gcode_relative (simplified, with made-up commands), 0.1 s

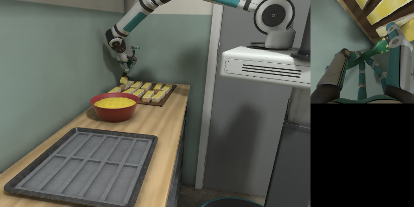R 797 -148 980, 24 -77 -58, 96 25 7, 18, tips 0 -17 147, 89 -29 145, 10 13 147, -11 14 147, -96 -31 142. Base. Camera -24 903 1205, 49 -80 -34, -85 -52 2

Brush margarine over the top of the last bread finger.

G91 G1 X2.1 Y-7.6 Z-5.2 A0.0 B0.0 C0.0 S3.3
M100 (base) -0.1 0.3 0.0
